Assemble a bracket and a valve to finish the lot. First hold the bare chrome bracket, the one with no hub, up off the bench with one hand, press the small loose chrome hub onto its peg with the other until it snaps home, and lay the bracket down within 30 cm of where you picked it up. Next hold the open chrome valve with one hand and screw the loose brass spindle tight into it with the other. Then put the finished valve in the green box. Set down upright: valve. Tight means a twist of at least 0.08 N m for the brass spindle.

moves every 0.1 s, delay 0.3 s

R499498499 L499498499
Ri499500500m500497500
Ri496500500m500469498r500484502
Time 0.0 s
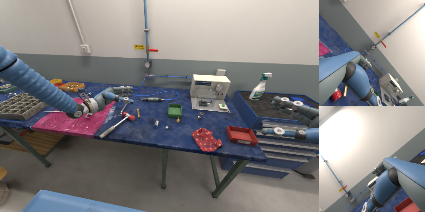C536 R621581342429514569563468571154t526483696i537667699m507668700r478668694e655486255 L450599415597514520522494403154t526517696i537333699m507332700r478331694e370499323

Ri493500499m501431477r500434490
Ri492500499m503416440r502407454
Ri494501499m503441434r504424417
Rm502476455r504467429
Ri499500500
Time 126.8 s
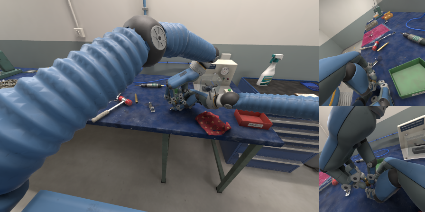C537 R526614403421561505507500600008t527550698i529597700m511572601r482568590e652547291 L524603403499600500600501503007t527445697i541413699m511410700r481431590e486507324

L501499499500554499500t500486496e455455497
L501499499500556499500
L500499499500557499500e447464499
L500499499500557499500
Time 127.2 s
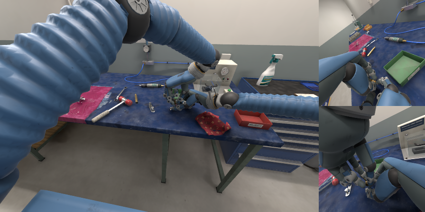C537 R526615404421562506507500600008t528551698i529597700m511572601r482568590e652548292 L523603403499600500593501464005t527443697i542413699m510412699r481431590e477495324

L500499498500557498500t498488496m501502498
L500499498500556498500
L500499497500556498500
L500499498500556498500
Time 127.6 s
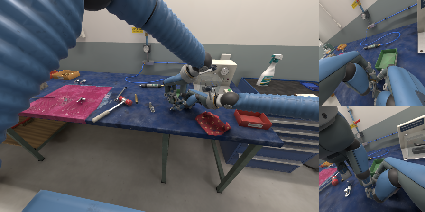C537 R527615404421562506507500600007t528551698i529598700m511572601r482568590e652547292 L524603404498600500548501412002t527442697i543412700m510417697r481431590e457478322

L499499498499554498500e429515522
L499499498499548498500
L499499498499542498500
L499499498499537497500e443539528
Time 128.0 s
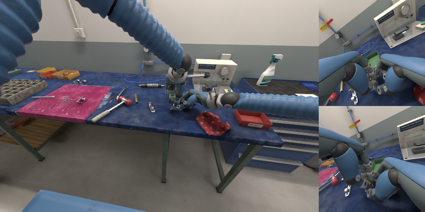C537 R527615404421562506507500600007t528551698i529597700m511572601r482568590e652547291 L524603404498600500496500400002t527442697i543412700m510415698r481431590e443475323

L500499498499535497500
L499499498499533497500t500488497i497509497m500504499
L499499498499532498500
Rt500518495 L499500498499532498500
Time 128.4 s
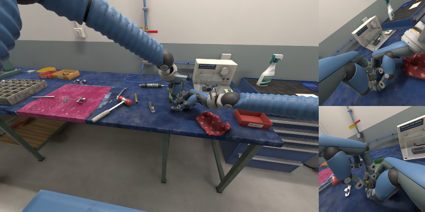C537 R527614403421562506507500600008t527550698i529597700m511572601r482568590e653547291 L525603403498600500444499417002t526441697i543412700m510415698r481431590e419483331

L499500498499533498500e464573529
L499500498498534498500
L498500498498535498500
L498500498498536498500
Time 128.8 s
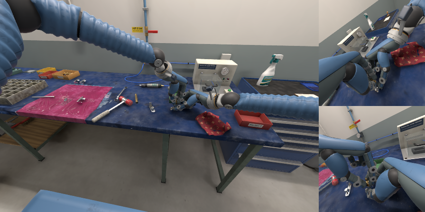C537 R527614403421562506507500600008t527550698i529597700m511572601r482568590e653548291 L525603403498600501419499442002t526442697i542412700m510415698r481431590e406499338

L499500498498538498500e510565521
L499500497498542499500
L499500497498546499500
L500500497498549500500e561547518
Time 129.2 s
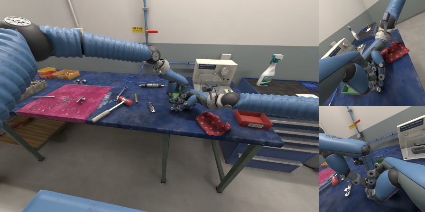C537 R527615403421562506507500600008t527550698i529597700m511572601r482568590e653548291 L524604403499600502403499476002t526442697i542412700m510415698r481431590e402518344

L500500497498550500500
L500500496498549501500
L500499496498543502500
L500499495499534502500i498509497m501502499
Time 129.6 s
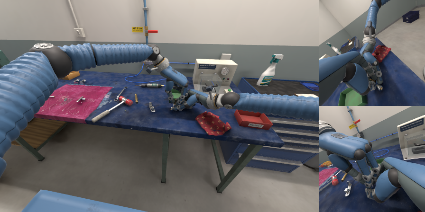C537 R527615403421562506507500600008t527550698i529597700m511572601r482568590e653548291 L524603404501600502403500525002t526442697i542412700m510415698r481431590e413532349

L500499495499521503500
hold
hold
L498499495
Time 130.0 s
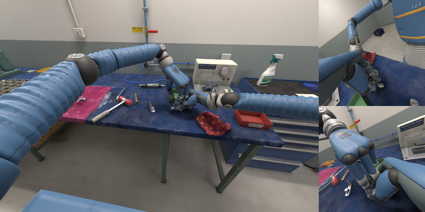C537 R527615403421561506507500600008t527550698i529597700m511572601r482568590e653547291 L524603404502600500424502565002t526442697i543412700m510415698r481431590e433536350

hold
hold
Lt500492498i498506498m500501500
L498499495499501501500t500498500i500501500
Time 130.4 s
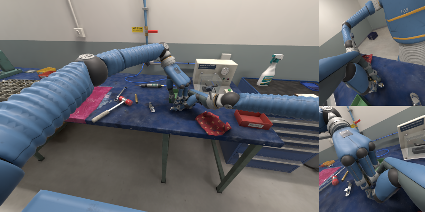C537 R527615403421561506507500600008t527550698i529597700m511572601r482568590e653548291 L524603403501600500428500569002t526442697i543412700m510415698r481431590e436536350

Lt500501500i500499500m500499500
Lt500502500i500497500m500497500
Lt500503500i500496500m500495500
Lt500505500i500493500m500491501r500501502
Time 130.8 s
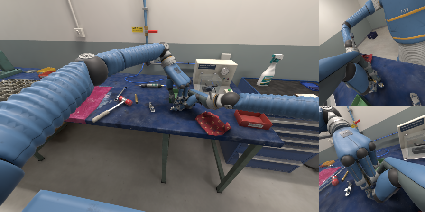C537 R527615403421561506507500600008t527550698i529597700m511572601r482568590e653548291 L524603403501600500428500570004t526443698i543412700m510416698r481431590e436536350

L498499496t500512500i499486500m501484501r500502508
Lt501512500i499489500m501481501r501502508
Lt500505500i499494500m501481502r501501509
L501497495500500500500t500498500m501484502r500502508
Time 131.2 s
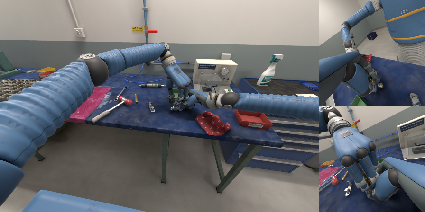C537 R527615403421561506507500600008t527550698i529597700m511572601r482568590e653548291 L524604403500600500428500570018t526450698i543403700m510409698r481433593e437536350

Lm501487502r500502507
Lm501489501
Lm501491501
L502494494m501492502r500500501
